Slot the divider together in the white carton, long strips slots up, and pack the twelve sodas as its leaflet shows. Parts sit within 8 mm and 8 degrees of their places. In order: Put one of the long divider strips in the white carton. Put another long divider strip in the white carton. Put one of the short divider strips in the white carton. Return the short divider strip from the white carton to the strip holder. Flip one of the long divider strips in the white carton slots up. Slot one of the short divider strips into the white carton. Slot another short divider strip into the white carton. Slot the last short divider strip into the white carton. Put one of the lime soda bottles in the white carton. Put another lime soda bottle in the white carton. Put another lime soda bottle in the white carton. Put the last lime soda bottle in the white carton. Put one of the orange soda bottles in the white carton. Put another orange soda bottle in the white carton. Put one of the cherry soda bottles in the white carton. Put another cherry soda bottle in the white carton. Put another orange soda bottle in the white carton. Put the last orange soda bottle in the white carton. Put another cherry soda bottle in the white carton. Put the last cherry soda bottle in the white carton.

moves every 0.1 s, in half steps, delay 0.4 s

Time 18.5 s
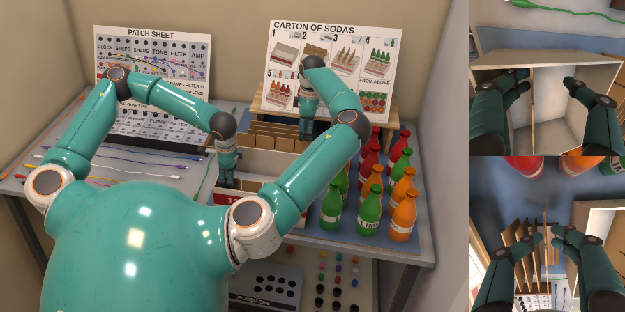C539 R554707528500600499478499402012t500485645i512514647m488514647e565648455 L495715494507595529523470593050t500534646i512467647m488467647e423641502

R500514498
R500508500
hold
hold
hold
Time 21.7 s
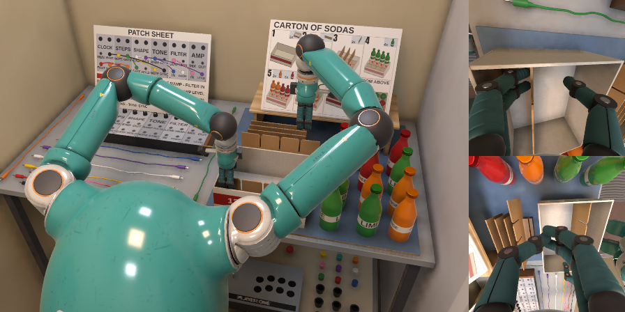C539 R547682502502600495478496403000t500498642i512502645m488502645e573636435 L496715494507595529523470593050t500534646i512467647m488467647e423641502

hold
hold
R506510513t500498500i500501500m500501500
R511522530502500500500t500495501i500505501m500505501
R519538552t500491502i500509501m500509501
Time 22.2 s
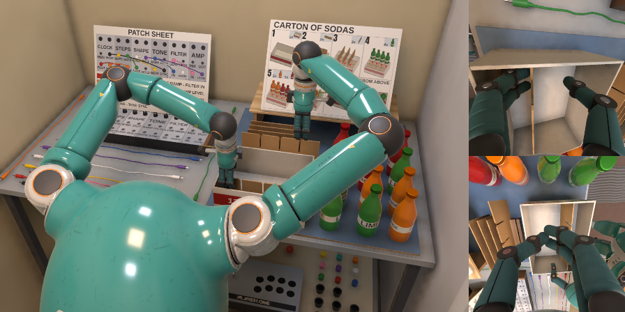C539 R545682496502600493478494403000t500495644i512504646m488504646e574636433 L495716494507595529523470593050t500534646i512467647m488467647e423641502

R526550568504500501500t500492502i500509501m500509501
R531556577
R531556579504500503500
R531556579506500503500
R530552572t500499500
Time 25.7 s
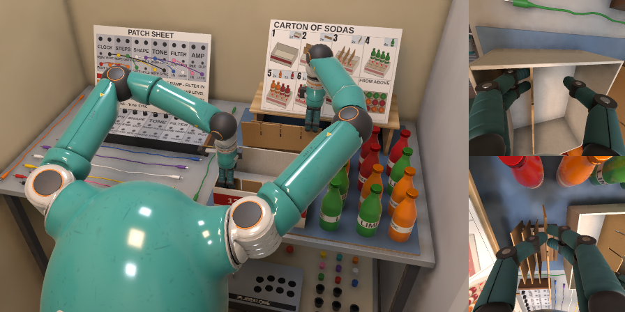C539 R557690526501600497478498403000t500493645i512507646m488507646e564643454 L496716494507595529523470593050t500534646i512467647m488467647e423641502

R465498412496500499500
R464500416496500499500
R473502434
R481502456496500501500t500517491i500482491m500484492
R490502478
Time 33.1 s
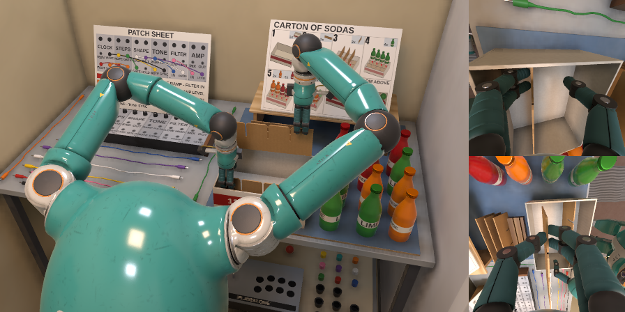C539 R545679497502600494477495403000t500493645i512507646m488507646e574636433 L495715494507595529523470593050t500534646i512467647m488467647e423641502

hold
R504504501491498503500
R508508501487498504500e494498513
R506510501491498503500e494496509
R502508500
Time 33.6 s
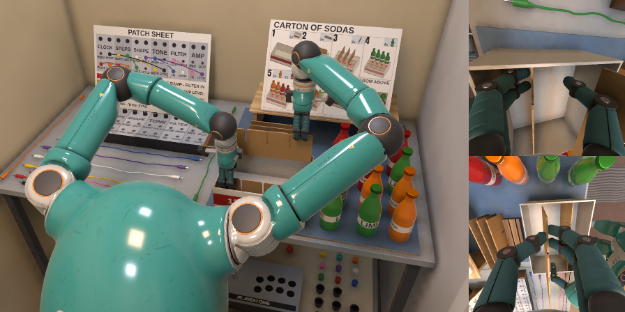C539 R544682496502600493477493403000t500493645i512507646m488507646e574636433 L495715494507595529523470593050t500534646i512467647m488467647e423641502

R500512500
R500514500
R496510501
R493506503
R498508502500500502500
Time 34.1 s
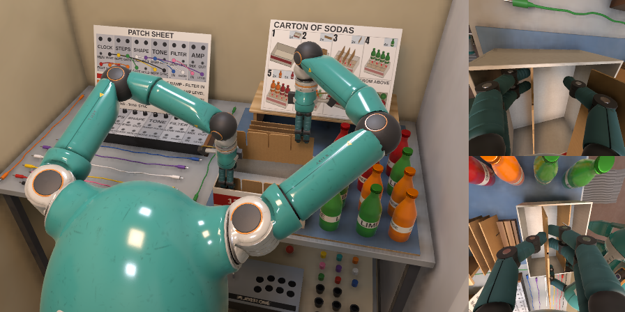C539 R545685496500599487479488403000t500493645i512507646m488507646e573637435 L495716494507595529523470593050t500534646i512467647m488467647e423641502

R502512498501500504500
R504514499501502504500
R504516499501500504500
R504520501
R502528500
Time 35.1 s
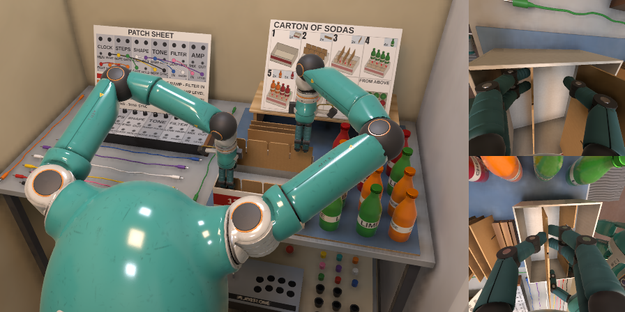C539 R545696496497599488479488403000t500493645i512507646m488507646e576640434 L495715494507595529523470593050t500534646i512467647m488467647e423641502

R497546485511500498500
R498536487508500499500
R499526492504500499500
R498518498e500498498
R500514500
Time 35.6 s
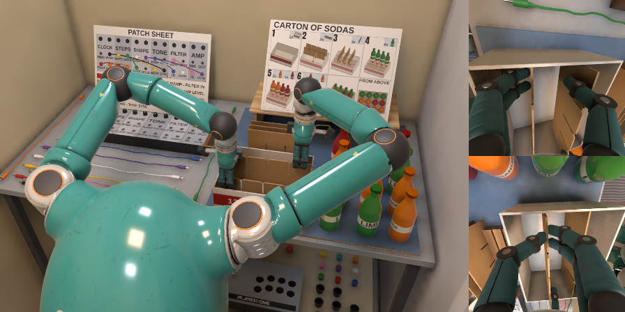C539 R545709494499600495479495402000t500493645i512507646m488507646e579645430 L495716494507595529523470593050t500534646i512467647m488467647e423641502

hold
R500502500
hold
hold
Rt500510495i500492496m500492496
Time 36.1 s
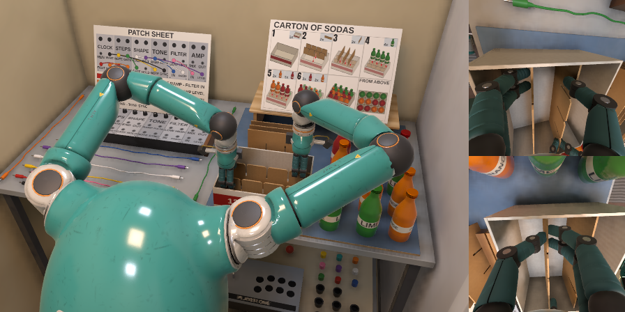C539 R545714493499600497479497402000t500493645i512507646m488507646e580645429 L495716494507595529523470593050t500534646i512467647m488467647e423641502

Rt500501500i500499500m500499500
Rt500498500i500501500m500501500
Rt500497500i500502500m500503500
Rt500497500i500504500m500504500
Rt500495500i500505500m500506500
hold
Rt500497500i500503500m500503500
hold
Rt500499500
R500490500
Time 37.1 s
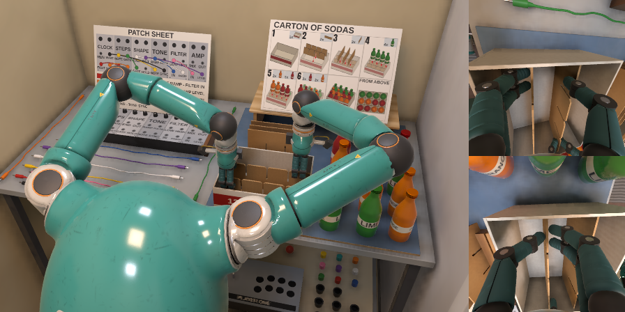C539 R545714493499600497479497402010t500486645i512513647m488513647e580646429 L496716494507595529523470593050t500534646i512467647m488467647e423641502

R500474500
R500462512502500500500
R502458533
R506466560
R505486584500502500500
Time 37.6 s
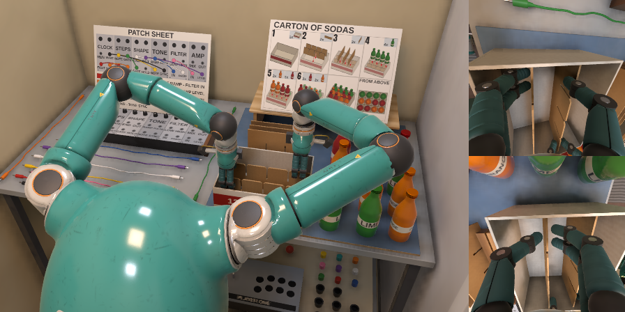C539 R545711493499600497479497402013t500485645i512514647m488514647e580645428 L496716494507595529523470593050t500534646i512467647m488467647e423641502

R507500599e462502575
R508504601502500498500e456504577
R509504599e452510575
R507504597e446516576
R505504584e446514565
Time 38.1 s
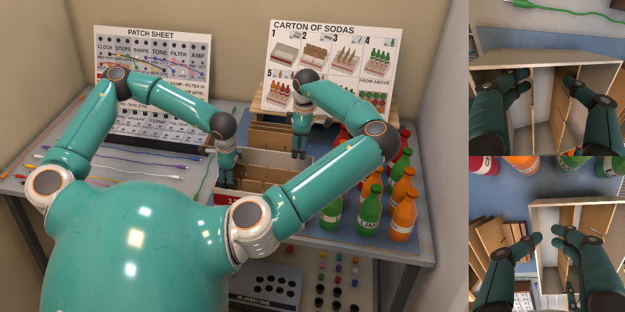C539 R546705511499600498478497403013t500485645i512514647m488514647e573644442 L496716494507595529523470593050t500534646i512467647m488467647e423641502

R505504562
R504502535502502500500
R501500514
R502500502502500498500
hold
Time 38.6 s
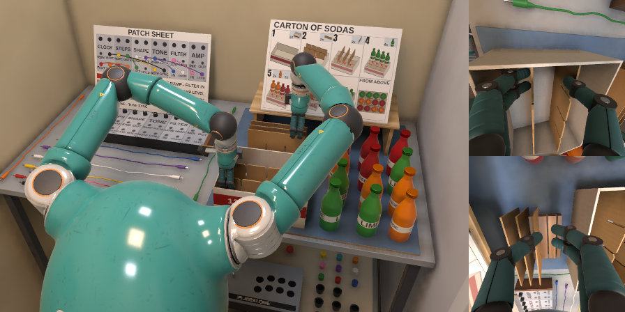C539 R548706534500600498478498402013t500485645i512514647m488514647e559647461 L495715494507595529523470593050t500534646i512467647m488467647e423641502

R500500500
R500504502
R499512504
R499520506
R497522504
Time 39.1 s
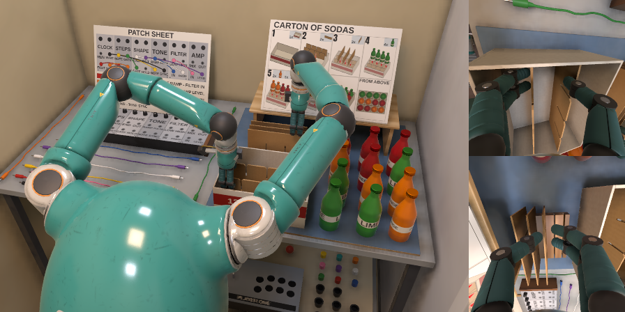C539 R548706536500600499478499403013t500485645i512514647m488514647e558648462 L496716494507595529523470593050t500534646i512467647m488467647e423641502

R498520502
R500518500
R500512500
R500506500
hold
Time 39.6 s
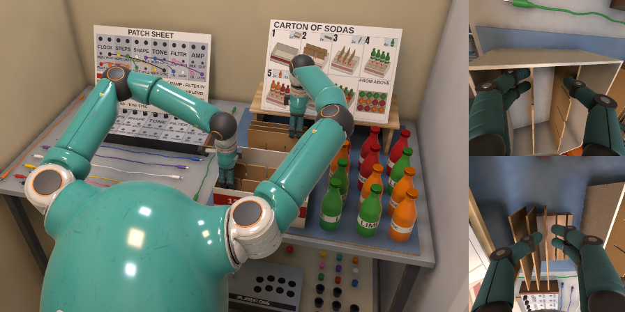C539 R548711537500600499478499403013t500485645i512514647m488514647e558650463 L495716494507595529523470593050t500534646i512467647m488467647e423641502

hold
hold
Rt500505500i500495500m500495500
hold
Rt500505500i500495500m500495500
Rt500505500i500495500m500495500
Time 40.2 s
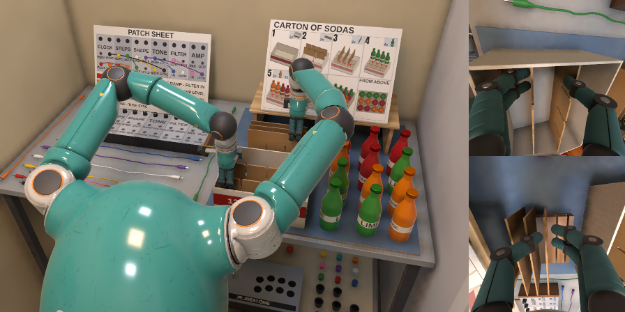C539 R547712537500600499478499403013t500485645i512514647m488514647e558651463 L495716494507595529523470593050t500534646i512467647m488467647e423641502

Rt500505500i500495500m500495500
Rt500501500i500497500m500497500
Rt500507496i500494497m500494497
Rt500515492i500488494m500489494
Rt500521488i500485492m500485492
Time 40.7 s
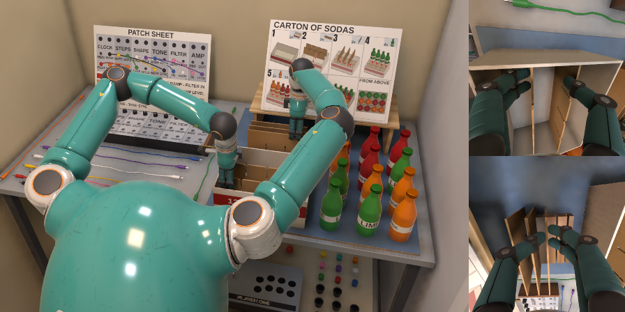C539 R547712537500600499478499403000t500491646i512508647m488508647e558651463 L495716494507595529523470593050t500534646i512467647m488467647e423641502

hold
R500490500i500485492
R500474500m500485493
R500460502500494500500
R501452506500484500500
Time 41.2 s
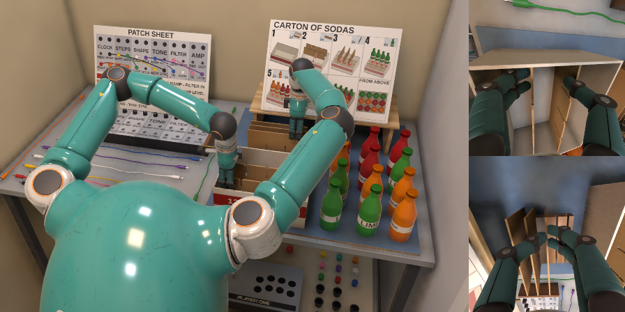C539 R548712537500600499477499403000t500492645i512507646m488507646e558651463 L496716494507595529523470593050t500534646i512467647m488467647e423641502

R501448506500476498500
R498444502500470498500
R494442491498466498500
R489440480498464498500
R488440476500464498500
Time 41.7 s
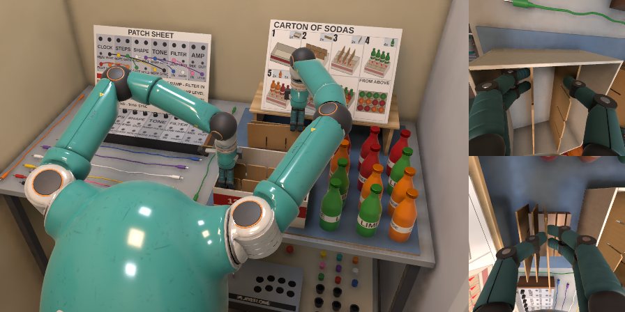C539 R548701538500600499488500401000t500492645i512507646m488507646e555647464 L495716494507595529523470593050t500534646i512467647m488467647e423641502

R487444473500464498500
R485452473498464498500
R483462472498464500500
R481470472498464500500
R481480470498464498500
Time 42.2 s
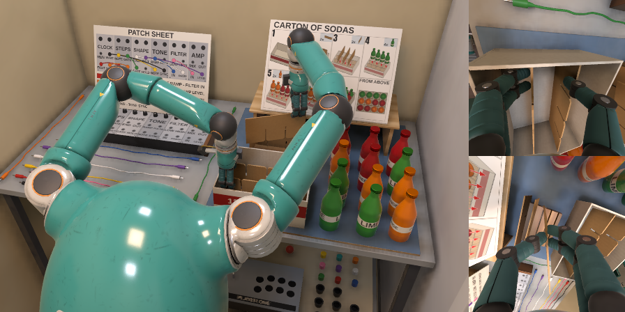C539 R545684532503600500525499403000t500492645i512507646m488507646e555640460 L496716494507595529523470593050t500534646i512467647m488467647e423641502

R481486470498464498500
R479492472498464498500
R477496471498466500500e512490480
R475500469498466500500
R475502467498464498500
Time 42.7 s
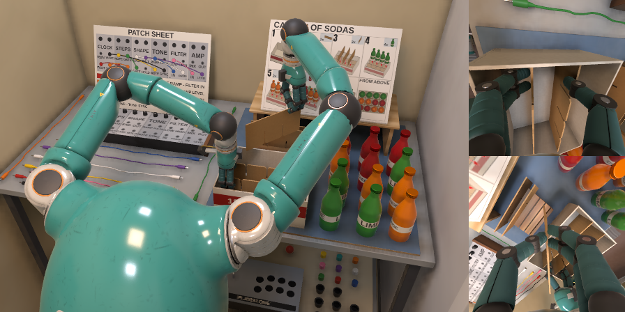C539 R539677524505600500557497418000t500492645i512507646m488507646e559636455 L496716494507595529523470593050t500534646i512467647m488467647e423641502

R473504467500464498500
R473506467500464500500
R474506465498464500500
R472506464498464498500
R471508466498464498500
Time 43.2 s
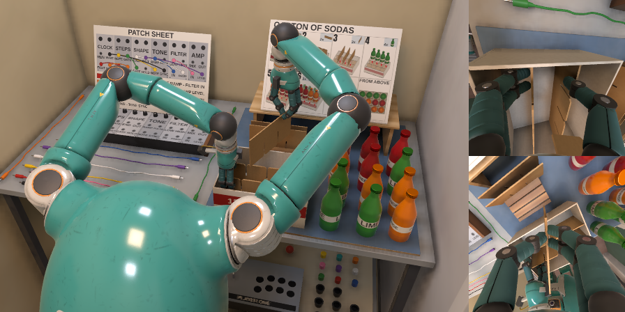C539 R533678516506600501579496439000t500492645i512507646m488507646e562635450 L495716494507595529523470593050t500534646i512467647m488467647e423641502

R474514473498468500500
R478522484498470500500
R485522493498478500500
R492510499500490500500
hold
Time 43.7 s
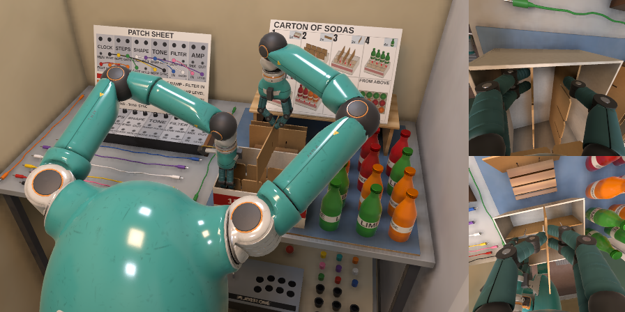C539 R525681507507600502596494471000t500492645i512507646m488507646e566635447 L495715494507595529523470593050t500534646i512467647m488467647e423641502

hold
hold
R501500506496502501500
R498502510494504501500
R497506508
R499508504
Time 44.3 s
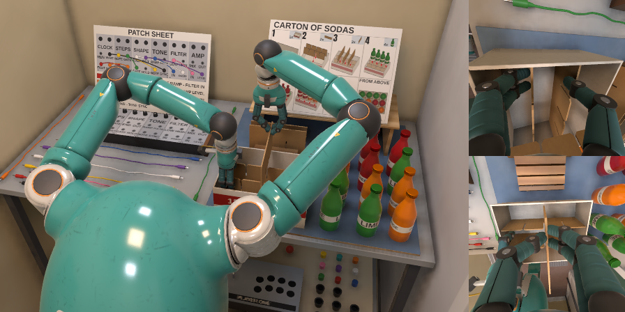C539 R524683506507600503597494478000t500492645i512507646m488507646e566636447 L496716494507595529523470593050t500534646i512467647m488467647e423641502

R500512500
R500514498
R501510496e503498494
R499506496e501496496
R498506498498500502500
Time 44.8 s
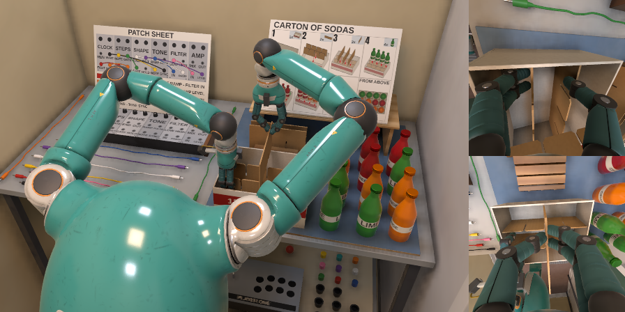C539 R523684508506600500597494477000t500492645i512507646m488507646e565637449 L495716494507595529523470593050t500534646i512467647m488467647e423641502

R502510502495500503500
R501514506494500501500
R501518506494500501500
R501522504
R502528502
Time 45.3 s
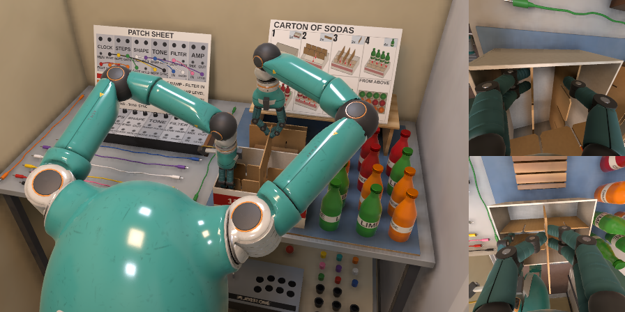C539 R523687507506600499597494477000t500492645i512507646m488507646e565638449 L495716494507595529523470593050t500534646i512467647m488467647e423641502

R500538500
R500544500
R500538502t500519490i500485493m500484492
R500530500
R500526500
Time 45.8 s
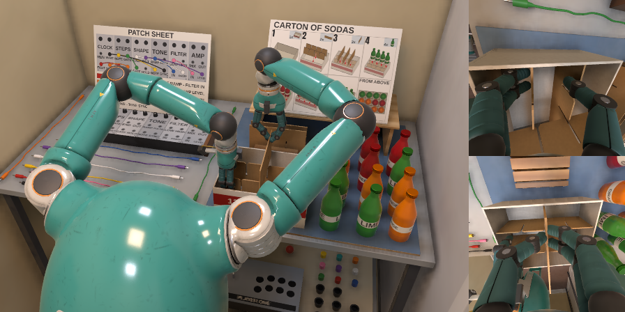C539 R524693508505600496597494477000t500492645i512507646m488507646e565641451 L496715494507595529523470593050t500534646i512467647m488467647e423641502

R500530500
R500542500e502508502
R500550500
R502554498
R504554499
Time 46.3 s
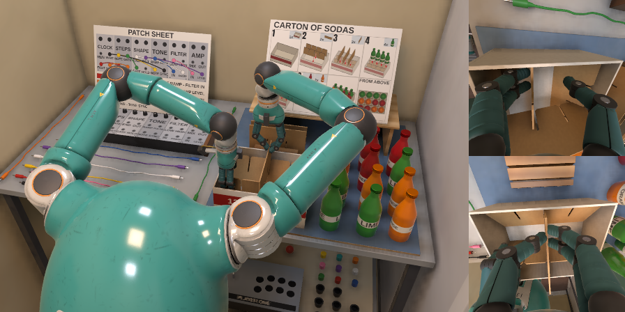C539 R524702508505600496597494477000t500493645i512507646m488507646e567644451 L495715494507595529523470593050t500534646i512467647m488467647e423641502

R502534500
R500524500
hold
R500500500
hold
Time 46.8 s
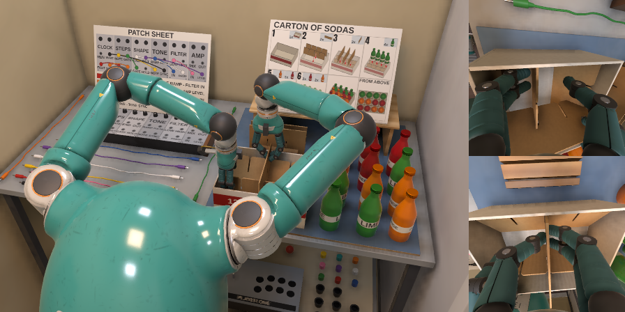C539 R524713508505600495597494477000t500493644i512507646m488507646e567647452 L496716494507596529523470593050t500534646i512467647m488467647e423641502

R500500500
Rt500514493i500488495m500488495
Rt500505498i500496499m500496499
Rt500499500i500501500m500501500
Rt500498500i500502500m500502500
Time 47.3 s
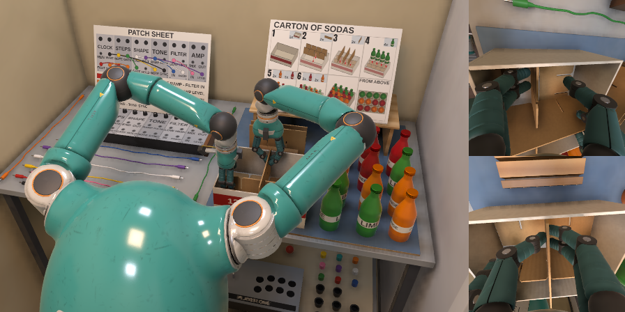C539 R523714508505600496597494477000t500493644i512507646m488507646e567648452 L496715494507595529523470593050t500534646i512467647m488467647e423641502

Rt500497499i500503499m500503499
Rt500496499i500504499m500504499
Rt500495500i500504500m500504500
Rt500496501
R500498500 L500498500
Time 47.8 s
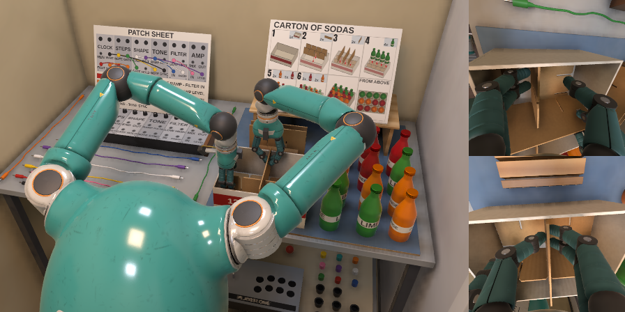C539 R523714508505600496597494477002t500490645i512509647m488509647e567648452 L496715494507595529523470593050t500534646i512467647m488467647e423641502

R500482500i500501500m500501500 L500482500
R502466500500502500500i500501500m500501500 L500460500
R507466507500512500500 L500442498
R513478519502524500500 L496434497
R518488526502532500500t500499500 L467442500
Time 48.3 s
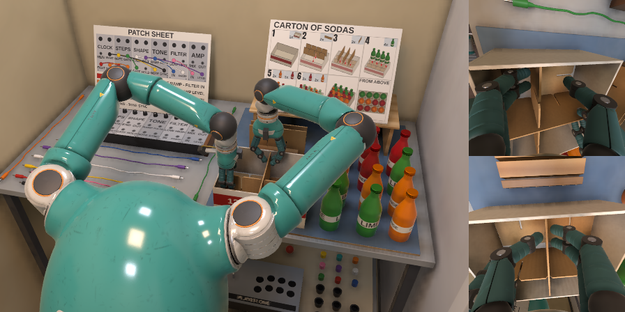C539 R523713508505600495597494477011t500485645i512513646m488513646e567647452 L495715494507596529523470593050t500534646i512467647m488467647e423640502

R521494528500536500500 L435454501
R519496528500536500500 L411466500
R519498528502536498500 L399472498
R522498526502536498500 L395476497e396482502
R522496526502536500500 L397476498e393484495
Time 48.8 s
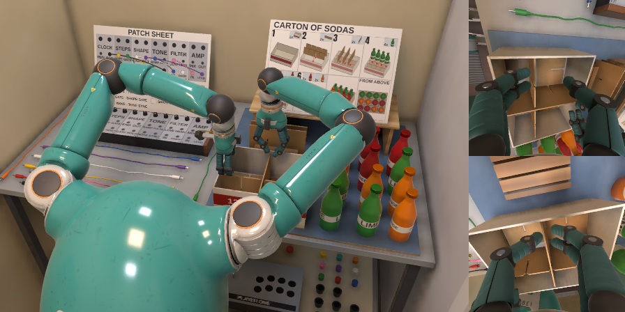C539 R527706513504600495589495456012t500485645i512514646m488514646e566646453 L489699494508595529523470593050t500534646i512467647m488467647e414633501

R519496528502534500500 L397474498498500502500e392490489
R519498528502534500500 L395476497e389496482
R519498528502536500500 L397476498
R522496526502536500500 L397476498
R522496526502536498500 L399476498
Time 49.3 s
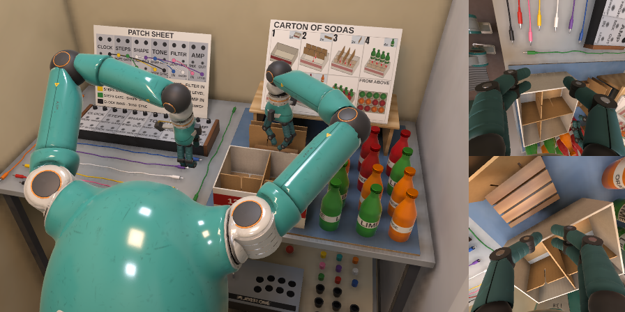C539 R532705520502600496571495430013t500484645i512514646m488514646e564646456 L463692493508595529523470593050t500534646i512467647m488467647e385628501

R519496528502536498500 L397476498
R519496528502534500500 L397476498
R522496526502534500500 L396476500
R522498526502536500500e483498515 L398474500500500500500
R519498528502536500500 L397474498
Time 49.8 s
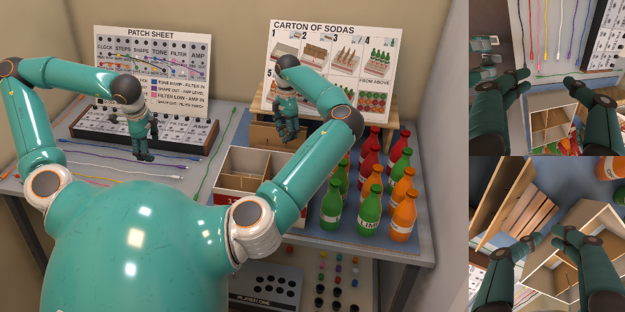C539 R538705528501600496544496410013t500484645i512514646m488514646e560647459 L434685492508595529523470593050t500534646i512467647m488467647e353632490

R519494528502536498500 L397476498
R522496526502536498500 L399476498
R522498526502536500500 L399474498
R520500526500534500500 L405476499498502502500e461546424
R517510521500528500500 L425482499
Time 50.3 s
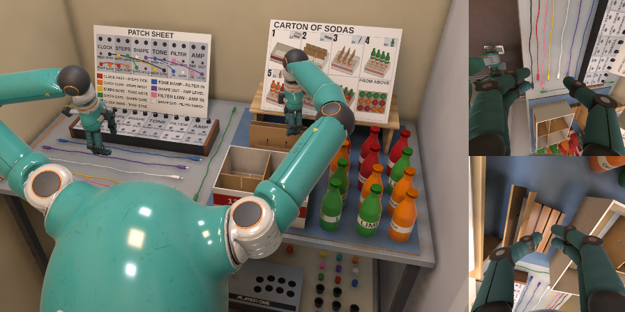C539 R543704536500600498511498401013t500484645i512514646m488514646e556647464 L405678492508595529523470593050t500534646i512467647m488467647e327643466

R511518516502520500500 L449490501500500500500
R506514509502510500500 L475494502
hold
hold
hold
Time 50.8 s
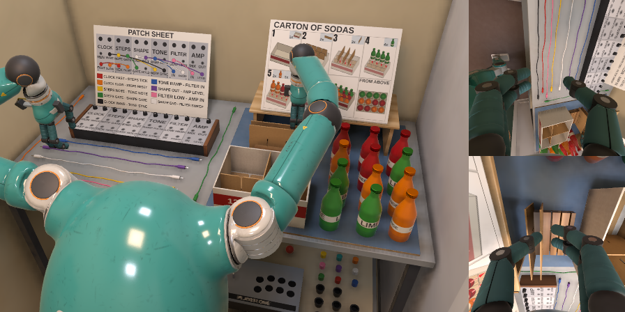C539 R548705542500600498481498402013t500484645i512514646m488514646e550650469 L381672491508596528523471593050t500534646i512467647m488467647e317654447

R500510502500500498500
R500520502
R500522500
R500520500500502500500
R500518500
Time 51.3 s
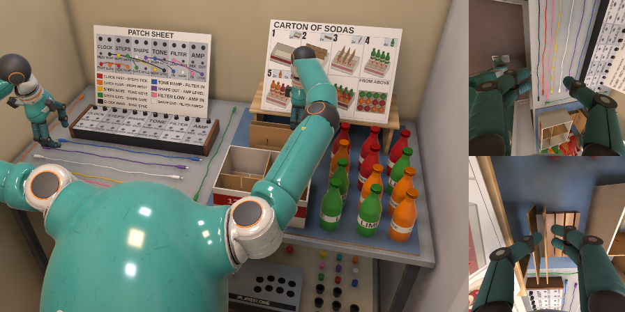C539 R549706543500600499478499402013t500484645i512514646m488514646e550651469 L379671491508596528523471593050t500534646i512467647m488467647e317654447

R500516500
R500510500
hold
hold
Rt500503500i500496500m500496500
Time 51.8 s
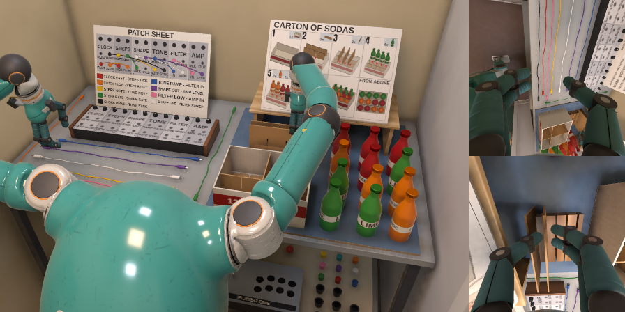C539 R549712543500600499477499403013t500484645i512514646m488514646e551653469 L379671491508596528523471593050t500534646i512467647m488467647e317654447

Rt500504500
Ri500495500m500496500
Rt500504500i500495500m500495500
Rt500504500i500495500
Rt500504500i500495500m500495500
Rt500501500i500499500m500499500
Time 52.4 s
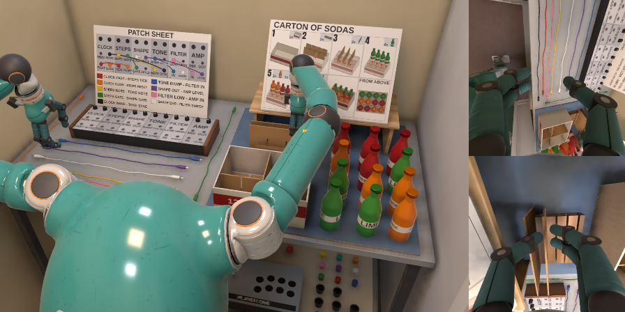C539 R549712543500600499477499403007t500487645i512511646m488511646e551653469 L379671491508596528523471593050t500534646i512467647m488467647e317654447

Rt500507496i500494497m500494497
Rt500515492i500488494m500489494
Rt500520489i500485492m500485492
R500498500m500486493
R500484500i500485492
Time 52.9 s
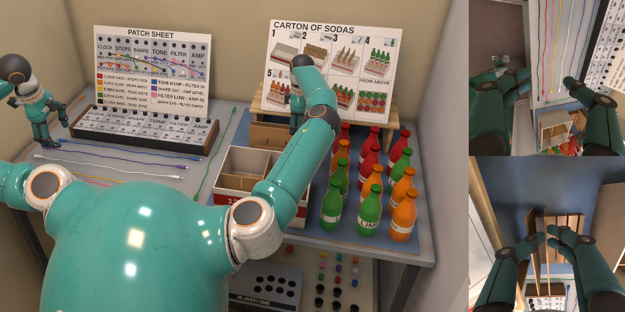C539 R549712543500600499477499403001t500490646i512507647m488507647e551653469 L379671491508596528523471593050t500534646i512467647m488467647e317654447

R500466500500498500500i500485493
R501452504500490500500
R499446508500480498500
R491442503498472498500
R485440491498466498500
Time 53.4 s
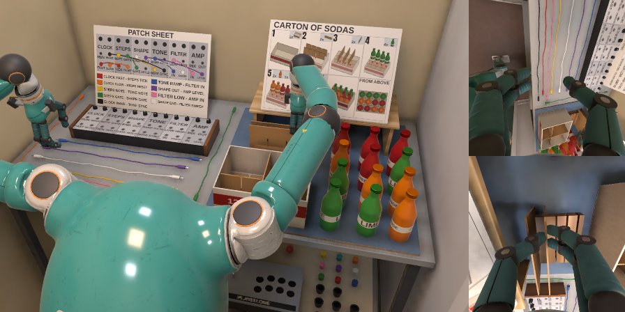C539 R549710543500600499477499403000t500492644i512506646m488506646e551652469 L379671491508596528523471593050t500534646i512467647m488467647e317654447

R479436482500464498500
R474436473500464498500 L500500498
R473442471498464498500
R468448472498464500500
R466458472498464500500
